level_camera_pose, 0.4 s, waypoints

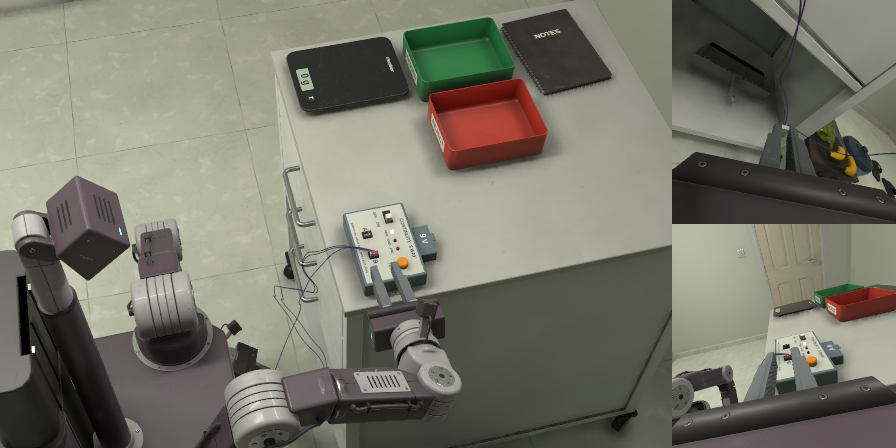R 73 1347 910, -22 24 94, 97 0 23, 23. L -107 1961 1026, 90 38 -21, -2 -44 -90, 10. Camera 2083, 0 80 60, 100 1 0
R518837478478524594597500523023 L473990506590538479498456410010

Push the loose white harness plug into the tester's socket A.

L470989509590529467475472407000
